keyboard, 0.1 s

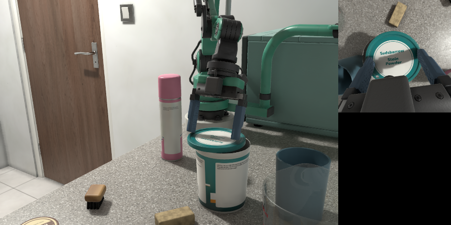R 71 212 584, -20 93 -31, -84 0 54, 76. Camera 1264, -1 29 96, 100 3 0

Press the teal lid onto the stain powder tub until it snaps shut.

-
